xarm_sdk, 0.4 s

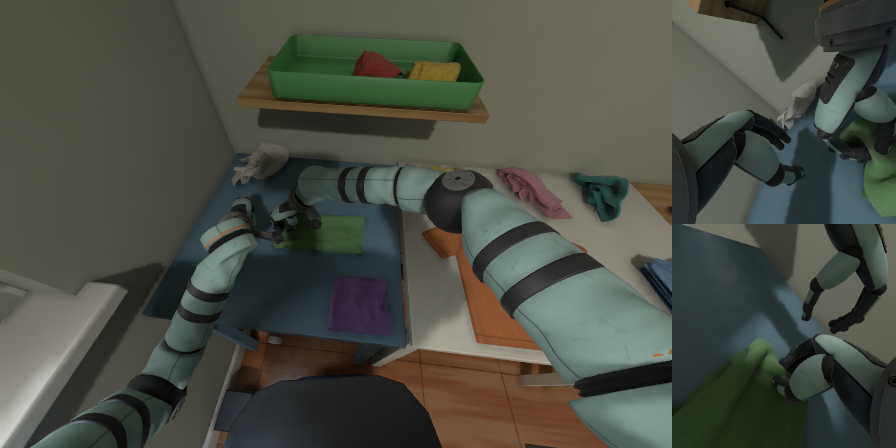R 558 113 750, 1 0 -100, 10 100 0, 2, tips 14 35 101, 18 47 103, 4 52 103. L 555 193 814, 36 8 -93, -90 -24 -37, 34, tips 12 -16 104, 18 -63 106, 3 -63 105. Base. Head -3 41. Camera 189 -3 1278, 59 -4 -81, -5 -100 1
right.set_servo_cartesian([558.1, 113.0, 749.9, -179.9, 0.7, 174.3])
right.set_gripper_position(20)
right.move_thumb(14.0, 34.8, 100.7)
right.move_index(17.5, 46.8, 102.8)
right.move_middle(3.6, 51.7, 103.0)
left.set_servo_cartesian([555.4, 192.8, 813.8, -158.4, -0.6, -75.1])
left.set_gripper_position(364)
left.move_thumb(12.2, -16.0, 104.3)
left.move_index(17.8, -63.0, 105.7)
left.move_middle(3.3, -63.2, 105.4)
base.move(0.0, 0.0, 0.0)
head.move(-2.8, 41.2)

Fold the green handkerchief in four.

right.set_servo_cartesian([558.5, 116.8, 748.5, -179.9, 0.7, 174.3])
right.set_gripper_position(0)
right.move_thumb(15.0, 45.9, 97.0)
right.move_index(16.8, 37.7, 100.1)
right.move_middle(3.6, 46.5, 103.0)
left.set_servo_cartesian([555.5, 192.7, 813.4, -158.5, -0.6, -75.1])
left.set_gripper_position(366)
left.move_thumb(12.4, -15.8, 104.4)
left.move_index(17.8, -62.7, 105.6)
base.move(0.1, 0.0, 0.0)
